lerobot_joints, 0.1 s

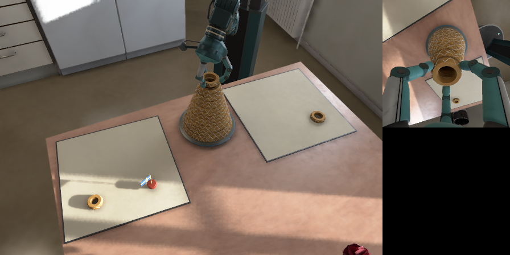R joints -19 47 92 -17 -102 -162, 595 147 256, 0 0 -100, -99 14 0, 62, tips 0 -38 152, 34 20 152, -35 20 152. Torso joints 782. Base. Camera 1315 456 948, -56 -29 -78, -47 88 0
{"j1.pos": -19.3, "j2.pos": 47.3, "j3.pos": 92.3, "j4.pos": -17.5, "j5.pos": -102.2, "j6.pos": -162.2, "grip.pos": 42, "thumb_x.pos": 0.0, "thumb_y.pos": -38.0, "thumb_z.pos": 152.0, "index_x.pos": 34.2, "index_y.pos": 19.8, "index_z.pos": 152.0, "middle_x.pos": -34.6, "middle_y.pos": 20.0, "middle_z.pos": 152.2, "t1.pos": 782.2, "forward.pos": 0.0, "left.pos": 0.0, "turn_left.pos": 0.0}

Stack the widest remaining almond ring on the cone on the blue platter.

{"j1.pos": -19.4, "j2.pos": 46.2, "j3.pos": 92.0, "j4.pos": -17.4, "j5.pos": -100.9, "j6.pos": -161.7, "grip.pos": 32, "thumb_x.pos": 0.0, "thumb_y.pos": -28.1, "thumb_z.pos": 149.6, "index_x.pos": 22.9, "index_y.pos": 12.7, "index_z.pos": 148.7, "middle_x.pos": -22.8, "middle_y.pos": 12.7, "middle_z.pos": 149.3, "t1.pos": 782.2, "forward.pos": 0.3, "left.pos": 0.0, "turn_left.pos": 0.0}
